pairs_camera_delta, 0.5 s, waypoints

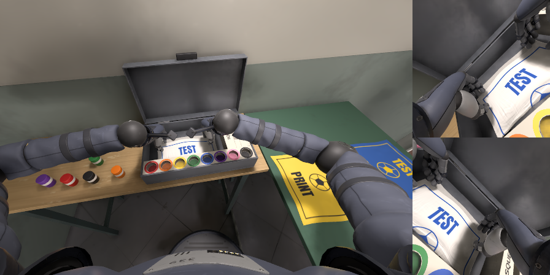R 7 4 650, 1 62 78, -35 -73 58, 26, tips 15 26 124, 21 67 126, 4 67 125, -13 68 122, -28 70 109. L -181 30 631, 0 62 79, -2 79 -62, 26, tips 15 -27 124, 21 -67 125, 4 -68 125, -12 -68 122, -27 -70 109. Base. Head 0 52. Camera 559, 0 -62 -79

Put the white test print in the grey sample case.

R: position x=+0 y=+13 z=+16 rotation rx=-0.7 ry=-0.1 rz=+0.0 grip=+1 thumb thumb_x=+0 thumb_y=-1 thumb_z=+0 index index_x=+0 index_y=+0 index_z=+0 middle middle_x=+0 middle_y=+0 middle_z=+0 ring ring_x=+0 ring_y=+0 ring_z=+0 little little_x=+0 little_y=+0 little_z=+0 | L: position x=+0 y=+12 z=+16 rotation rx=-0.9 ry=-0.1 rz=+0.1 grip=+1 thumb thumb_x=+0 thumb_y=+0 thumb_z=+0 index index_x=+0 index_y=+0 index_z=+0 middle middle_x=+0 middle_y=+0 middle_z=+0 ring ring_x=+0 ring_y=+0 ring_z=+0 | base forward=+0 left=+0 turn_left=+0.0 | head pan=-0.2 tilt=+0.0
